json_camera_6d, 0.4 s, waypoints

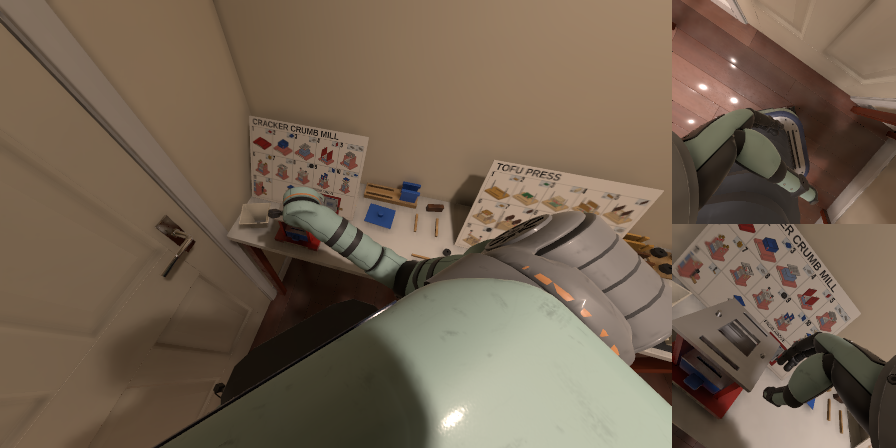R -60 -25 668, -1 52 85, 26 -82 50, 35, tips 13 16 104, 18 63 105, 4 64 105. L -261 526 784, 34 -39 85, 25 -84 -49, 81, tips 13 10 103, 18 -89 104, 3 -90 105. Base. Head -29 57. Camera 1562, 0 -54 -84
{"right": {"position": [-0.060, -0.025, 0.668], "rotation": [-0.965, -0.229, 0.128, 0.262, -0.824, 0.503], "gripper": 0.035, "thumb": [0.013, 0.016, 0.104], "index": [0.018, 0.063, 0.105], "middle": [0.004, 0.064, 0.105]}, "left": {"position": [-0.261, 0.526, 0.784], "rotation": [-0.906, -0.382, 0.185, 0.253, -0.837, -0.485], "gripper": 0.081, "thumb": [0.013, 0.010, 0.103], "index": [0.018, -0.089, 0.104], "middle": [0.003, -0.090, 0.105]}, "base": [0.000, 0.000, 0.000], "head": [-0.499, 0.999]}

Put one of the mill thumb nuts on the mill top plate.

{"right": {"position": [0.086, 0.005, 0.680], "rotation": [-0.952, -0.257, 0.164, 0.305, -0.810, 0.501], "gripper": 0.037, "thumb": [0.013, 0.014, 0.104], "index": [0.018, 0.065, 0.106], "middle": [0.004, 0.063, 0.105]}, "left": {"position": [-0.261, 0.526, 0.784], "rotation": [-0.906, -0.381, 0.185, 0.253, -0.837, -0.485], "gripper": 0.081, "thumb": [0.013, 0.010, 0.103], "index": [0.018, -0.089, 0.104], "middle": [0.003, -0.090, 0.105]}, "base": [0.000, 0.000, 0.000], "head": [-0.499, 0.999]}
